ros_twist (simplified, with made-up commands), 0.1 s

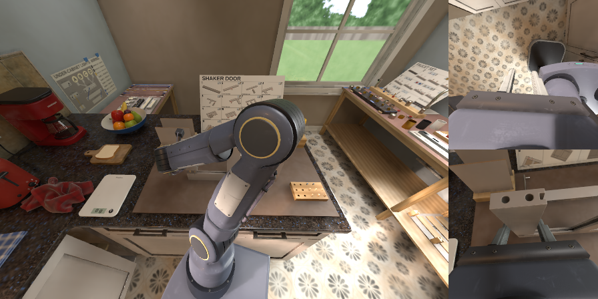R 273 -462 1109, 18 -68 -71, -97 -26 0, 57. L 200 329 1126, 0 0 -100, 0 -100 0, 36. Base. Head -73 45. Camera -7 -78 1594, 20 -68 -70, -96 -28 0

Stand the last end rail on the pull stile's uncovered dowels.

right_twist: {linear: {x: 0.012, y: -0.008, z: -0.007}, angular: {x: 0.00, y: 0.00, z: 0.00}}
right_gripper: {position: 0.047}
left_twist: {linear: {x: 0.000, y: 0.000, z: 0.000}, angular: {x: 0.00, y: 0.00, z: 0.00}}
left_gripper: {position: 0.036}
cmd_vel: {linear: {x: 0.000, y: 0.000}, angular: {z: 0.00}}
head: {pan: 0.00, tilt: 0.00}
